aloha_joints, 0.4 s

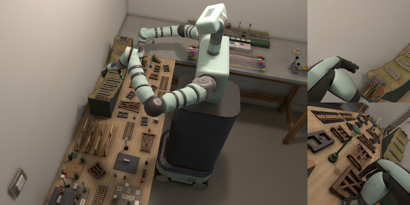R joints 34 55 -32 81 123 -88 -46, 462 -288 13, -2 0 -100, 6 100 0, 32, tips 13 8 104, 12 69 105, 5 37 56. L joints 87 69 -57 108 103 -100 90, 522 203 326, 0 0 -100, -100 0 0, 81, tips 13 10 103, 18 -89 104, 3 -90 105. Torso joints 296. Base. Camera 195 1228 1394, 6 -64 -76, -98 -17 7
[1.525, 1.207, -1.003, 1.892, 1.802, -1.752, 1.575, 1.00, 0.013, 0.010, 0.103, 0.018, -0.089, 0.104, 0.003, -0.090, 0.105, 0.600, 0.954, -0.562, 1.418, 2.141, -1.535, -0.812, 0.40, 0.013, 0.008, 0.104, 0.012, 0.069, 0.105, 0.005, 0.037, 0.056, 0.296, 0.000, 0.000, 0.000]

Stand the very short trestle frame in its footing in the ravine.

[1.524, 1.208, -1.003, 1.894, 1.802, -1.752, 1.576, 1.00, 0.013, 0.010, 0.103, 0.018, -0.089, 0.104, 0.003, -0.090, 0.105, 0.654, 1.069, -0.549, 1.586, 2.151, -1.534, -0.633, 0.22, 0.014, 0.036, 0.099, 0.015, 0.041, 0.098, 0.005, 0.038, 0.053, 0.296, 0.000, 0.000, 0.000]
